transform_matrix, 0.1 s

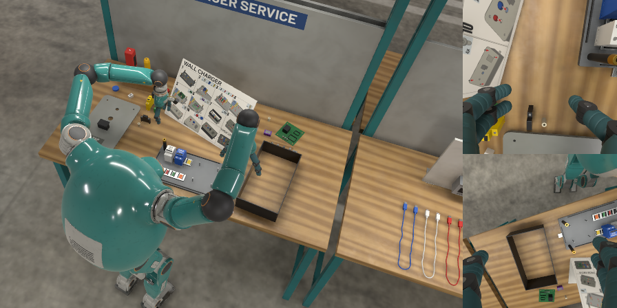R 283 -337 419, 0 0 -100, 0 100 0, 126, tips 0 -75 146, 12 74 147, -12 74 147. L 473 187 124, 1 -1 -100, -96 -26 0, 71, tips 0 45 145, 12 -43 146, -12 -43 146. Base. Camera -547 -723 1737, 52 27 -81, 55 -83 8
right matrix: -1.000 -0.001 0.003 0.283 -0.001 1.000 -0.001 -0.337 -0.003 -0.001 -1.000 0.419; gripper: 0.126; thumb: 0.000 -0.075 0.146; index: 0.012 0.074 0.147; middle: -0.012 0.074 0.147
left matrix: 0.265 -0.964 0.008 0.473 -0.964 -0.265 -0.012 0.187 0.014 -0.004 -1.000 0.124; gripper: 0.071; thumb: 0.000 0.045 0.145; index: 0.012 -0.043 0.146; middle: -0.012 -0.043 0.146
base: 0.000 0.000 0.000

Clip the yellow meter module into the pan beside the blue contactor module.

right matrix: -1.000 -0.001 0.002 0.283 -0.001 1.000 -0.001 -0.338 -0.002 -0.001 -1.000 0.419
left matrix: 0.265 -0.964 0.005 0.499 -0.964 -0.265 -0.002 0.233 0.003 -0.004 -1.000 0.124; gripper: 0.072; index: 0.012 -0.044 0.146
